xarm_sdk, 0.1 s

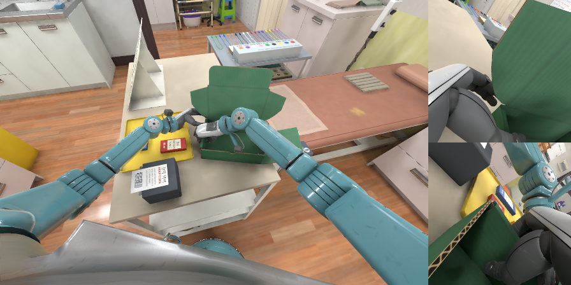R 518 139 32, 21 24 -95, -16 97 21, 5, tips 14 32 124, 22 52 126, 4 52 124. L 596 139 71, 12 -95 -27, -97 -17 17, 61, tips 19 -9 124, 21 -84 126, 4 -84 125. Base. Head 12 54. Camera 146 15 554, 57 12 -81, 21 -98 0
right.set_servo_cartesian([517.7, 138.8, 31.7, 167.5, 14.0, -173.8])
right.set_gripper_position(42)
right.move_thumb(14.5, 32.4, 124.0)
right.move_index(21.9, 51.7, 125.6)
right.move_middle(4.3, 52.5, 124.0)
left.set_servo_cartesian([595.6, 138.6, 70.9, 147.4, -71.3, -48.6])
left.set_gripper_position(536)
left.move_thumb(19.4, -8.6, 124.1)
left.move_index(21.1, -84.1, 125.6)
left.move_middle(4.0, -84.2, 125.1)
base.move(0.0, 0.0, 0.0)
head.move(11.9, 54.1)

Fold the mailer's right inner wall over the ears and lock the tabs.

right.set_servo_cartesian([517.7, 138.9, 35.7, 167.5, 14.0, -173.7])
right.set_gripper_position(0)
right.move_thumb(14.5, 31.4, 124.0)
right.move_index(21.9, 52.7, 125.6)
right.move_middle(4.3, 53.5, 124.0)
left.set_servo_cartesian([594.6, 138.4, 63.8, 148.4, -71.2, -49.6])
left.set_gripper_position(523)
left.move_thumb(10.7, -10.4, 124.2)
left.move_index(21.1, -84.0, 125.6)
left.move_middle(4.1, -84.1, 125.1)
base.move(0.0, -0.1, 0.0)
